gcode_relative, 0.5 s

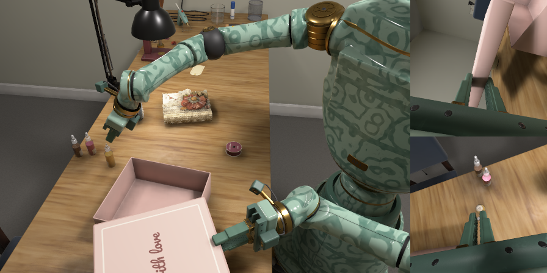R 648 -483 126, 32 -37 -87, -77 -63 -1, 6. L 626 -18 145, 97 -24 -5, -5 0 -100, 24. Camera 867 258 746, -45 -61 -65, -80 60 -1

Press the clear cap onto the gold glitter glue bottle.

T1 G91 G1 X6.6 Y-9.4 Z-4.6 A-0.1 B-0.1 C0.0 S0.0
T2 G91 G1 X0.0 Y0.0 Z0.0 A0.0 B0.0 C0.0 S0.0
